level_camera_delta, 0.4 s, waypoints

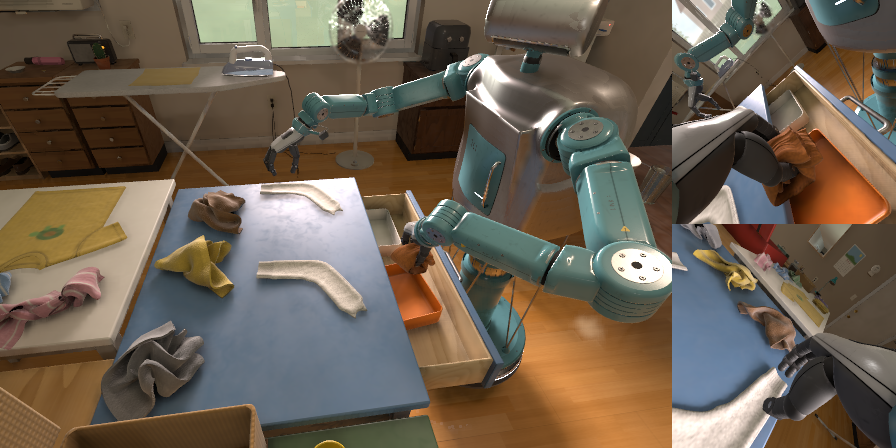R -165 585 998, -8 100 -3, -94 -9 -32, 45, tips 15 17 124, 21 77 125, 4 77 125. L 198 615 630, 0 100 0, 26 0 -96, 11, tips 15 -33 124, 21 -59 126, 4 -58 125. Base. Camera 785, 0 63 78, 100 -1 0

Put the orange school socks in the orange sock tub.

R500500500500500500499t500500500i500500499m500500500 L505600505500500500499t500499500i500500500m500501500
